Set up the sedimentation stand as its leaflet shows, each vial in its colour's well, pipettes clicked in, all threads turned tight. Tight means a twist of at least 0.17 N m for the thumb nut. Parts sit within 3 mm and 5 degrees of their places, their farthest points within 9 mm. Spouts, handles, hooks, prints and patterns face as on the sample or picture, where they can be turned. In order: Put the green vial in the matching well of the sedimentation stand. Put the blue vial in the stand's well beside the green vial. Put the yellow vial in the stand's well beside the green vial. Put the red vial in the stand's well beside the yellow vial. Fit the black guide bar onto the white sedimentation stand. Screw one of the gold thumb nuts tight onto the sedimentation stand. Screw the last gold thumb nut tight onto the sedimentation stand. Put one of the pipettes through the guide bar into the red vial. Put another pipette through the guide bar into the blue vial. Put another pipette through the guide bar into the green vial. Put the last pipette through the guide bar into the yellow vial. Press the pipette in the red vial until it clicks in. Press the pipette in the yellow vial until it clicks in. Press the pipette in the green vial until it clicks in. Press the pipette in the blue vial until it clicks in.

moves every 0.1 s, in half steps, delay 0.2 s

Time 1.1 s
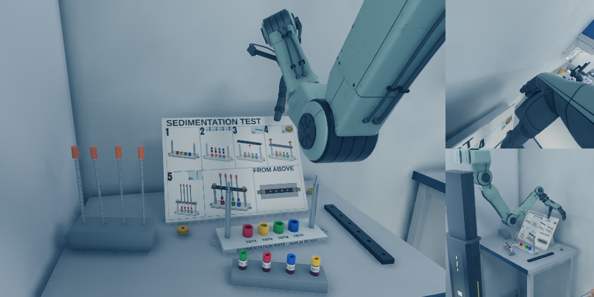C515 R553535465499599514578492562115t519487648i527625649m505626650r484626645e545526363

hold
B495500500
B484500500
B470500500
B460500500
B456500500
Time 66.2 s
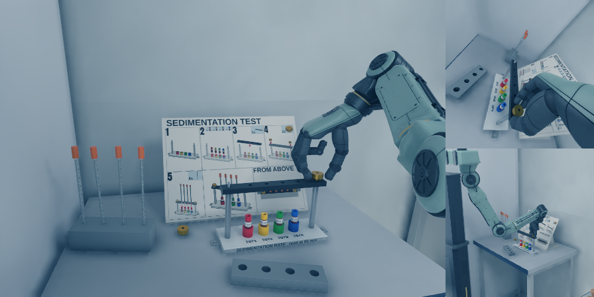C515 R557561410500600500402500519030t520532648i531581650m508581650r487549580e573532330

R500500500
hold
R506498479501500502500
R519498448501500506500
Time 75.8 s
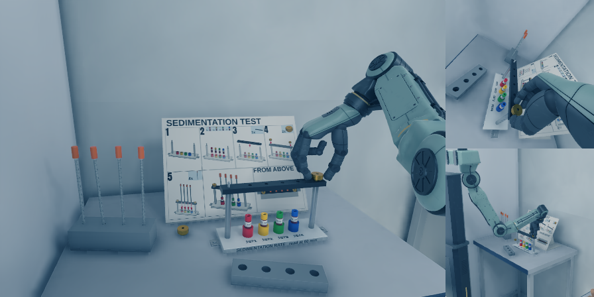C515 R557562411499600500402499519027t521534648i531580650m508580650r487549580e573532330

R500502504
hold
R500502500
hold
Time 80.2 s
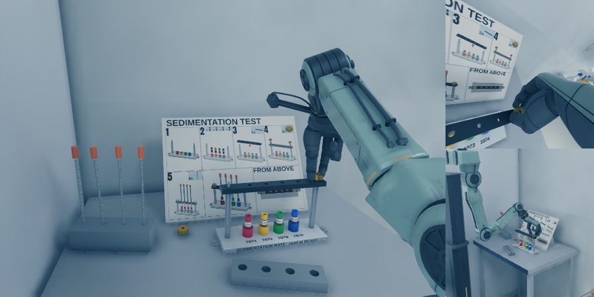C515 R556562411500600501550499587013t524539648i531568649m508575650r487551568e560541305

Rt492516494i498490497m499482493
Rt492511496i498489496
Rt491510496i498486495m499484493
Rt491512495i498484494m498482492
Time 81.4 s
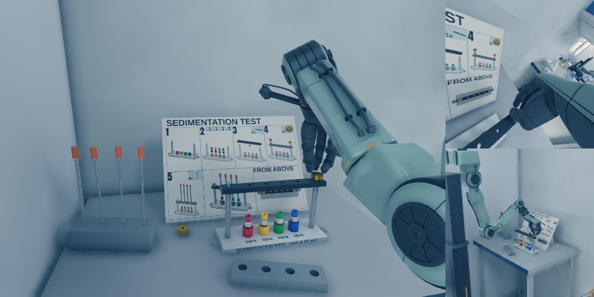C515 R557558412500600501573499568015t527541648i531574650m507575649r487549575e557539312

R502502499498424501500t497499500
R500502500500424500500
R498500501500426500500m500499500
R499500498500426500500
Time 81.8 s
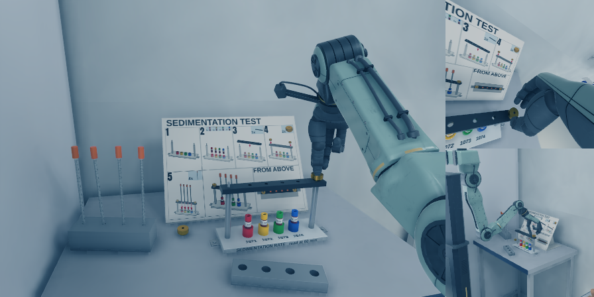C515 R557557410500600500541500591030t519531649i531580650m508581650r487549580e561540306

R500500500501426502500
R500502500499426503500
R500502500498438501500
R501502502500466500500
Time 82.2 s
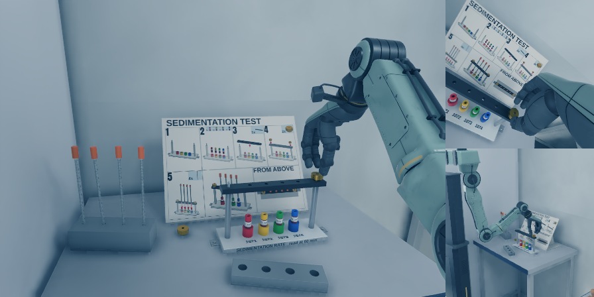C515 R557557410500600500479500598029t519532649i531580650m508580650r487549580e565540305

R500506500
R499510498
R499514498
R500516500
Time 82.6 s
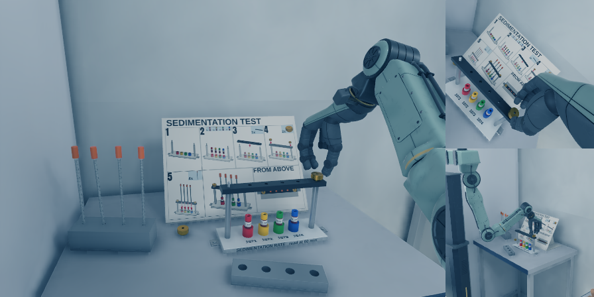C515 R557557410500600500458500591029t519532649i531580650m508580650r487549580e566540309

R500516500
R500514500
R500508500
hold
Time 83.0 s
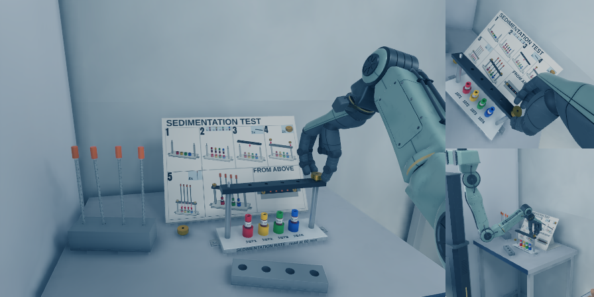C515 R557561410500600500458500591029t519532649i531580650m508580650r487549580e566540308

R500500500
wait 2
R497500499t500503500i500496500m500497500
R496500500t500505500i500493500m500495500
R498498501t500505500i500493499m500495500
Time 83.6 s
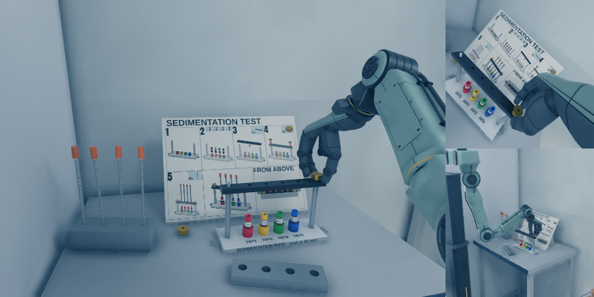C515 R557562410500600500458500591029t519532649i531580650m508580650r487549580e566540307

R501498502t501500500i500493499m500495500
Rt500501500i500499500m500499500
R503500501t501514496i499494498m500495497r500500498
Rt502527491i498489496m499490495r500500496
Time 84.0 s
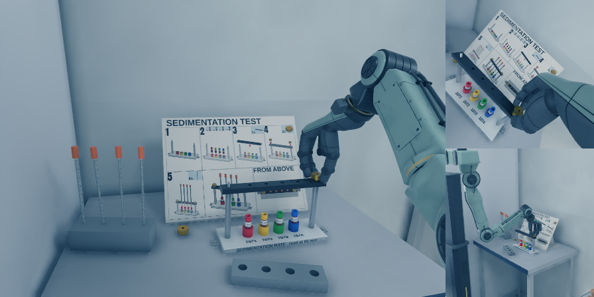C515 R557562410500600500458500591021t519534649i531573650m508575650r487549580e566540307

R500500500500506500500t503535486i497484493m499485493
R501498502500530500500t503533487i497484494m499486494r500500496
R501498502500556500500i497484494r500500497
R501498502500568500500m499486494r500500497
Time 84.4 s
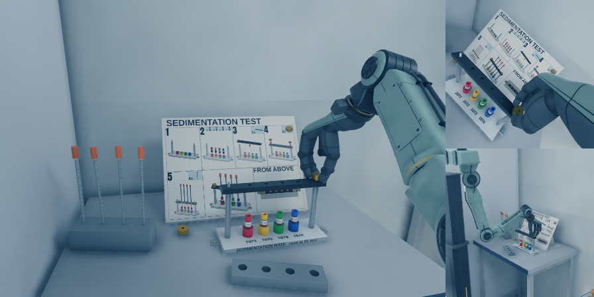C515 R557562410500600500459500591017t520537648i531572650m508574649r487549576e566540307

R501498502502570499500t507532488r500501497
R504498503502570499500
R503498501500570500500t513532488m500484493r500501497
R503498501499568498500
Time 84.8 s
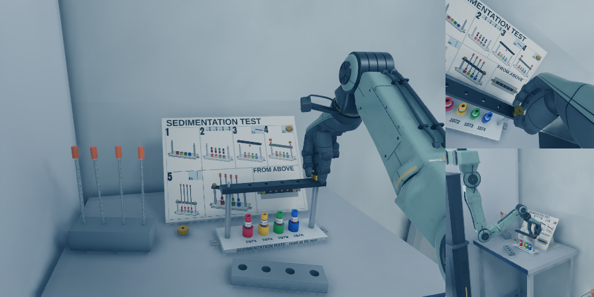C515 R556562410500600500505500600015t513538648i532570649m507574649r487549572e563541302

R503498501499544498500t517531488r500501497
hold
Rt519532488i496484494m499489495r500501498
hold
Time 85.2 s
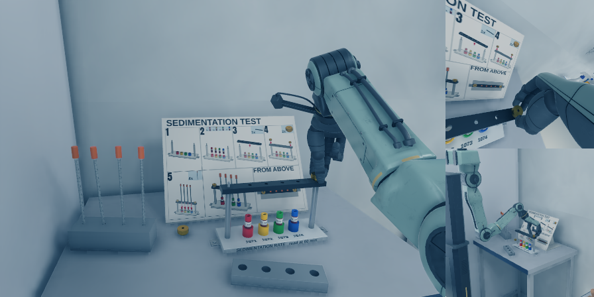C515 R557562410500600500548500588013t510539647i532571649m508571648r487550569e561541304

Rt519532488i495482493
hold
Rt515525492i496486495m500492497
R496500502t505509498i499495498m500497499
Rt500500499i501500500m500501500
Rt501500500i500501500
Rt501500500i500501500
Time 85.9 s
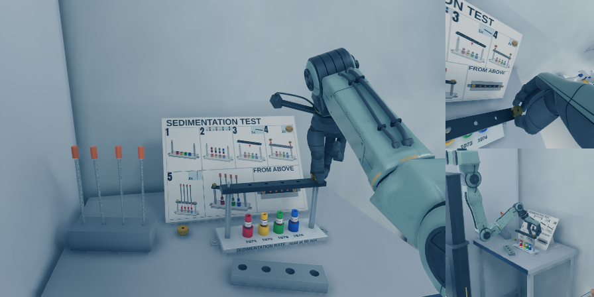C515 R557562410500600500549500587014t511538647i532572650m508571649r487551567e561541305

Rt501500500i500501500m500501500
Rt501498500i500503500m500503500
R496500500t504495500i500507500m500508500r500499504
R497496499t508491501i499510500m500513500r500499506
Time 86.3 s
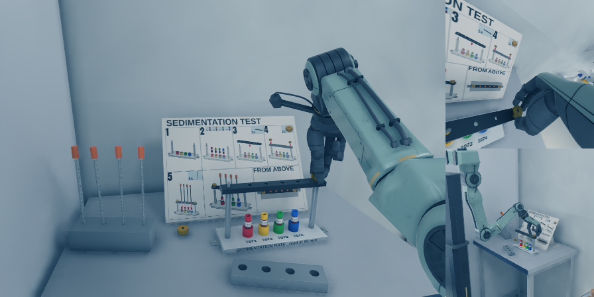C515 R557562410500600500549500587019t510535647i533574650m508573649r487551567e561541305

R500480500t507490501i499511500m501514501r500499507
R495464498500498500500t505494501i499507500m501507501r500499507
R462462494500492500500i499503500r500499506
R424470490500484500500m500499500r500499504
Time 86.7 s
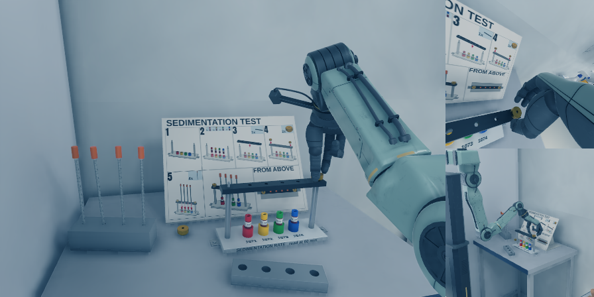C515 R557559410500600500549500587042t518526648i532586650m508588649r487550574e560540306

R403480487500478500500
R392490484500476500500
R391496482500476500500
R393500481498476501500
